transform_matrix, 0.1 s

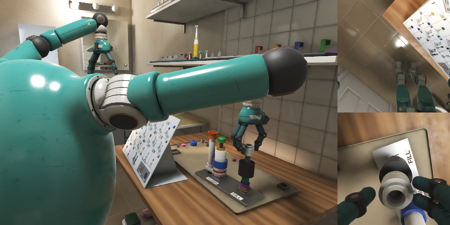R 377 -509 191, -1 -1 -100, -60 80 -1, 43, tips 0 -30 146, 12 30 146, -12 30 147. L 492 193 442, 0 0 -100, 0 -100 0, 126, tips 0 75 145, 12 -74 147, -12 -74 147. Base. Camera -388 -502 463, 91 35 -21, 36 -93 1
right matrix: -0.799 -0.602 -0.006 0.377 -0.602 0.799 -0.012 -0.509 0.012 -0.006 -1.000 0.191; gripper: 0.043; thumb: 0.000 -0.030 0.146; index: 0.012 0.030 0.146; middle: -0.012 0.030 0.147
left matrix: 1.000 -0.001 0.000 0.492 -0.001 -1.000 -0.003 0.193 0.000 0.003 -1.000 0.442; gripper: 0.126; thumb: 0.000 0.075 0.145; index: 0.012 -0.074 0.147; middle: -0.012 -0.074 0.147
base: 0.000 0.000 0.000

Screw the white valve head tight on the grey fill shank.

right matrix: -0.431 -0.903 -0.004 0.377 -0.902 0.431 -0.021 -0.508 0.021 -0.005 -1.000 0.191; thumb: 0.000 -0.031 0.146; index: 0.012 0.030 0.147
left matrix: 1.000 -0.001 0.000 0.492 -0.001 -1.000 -0.004 0.193 0.000 0.004 -1.000 0.442
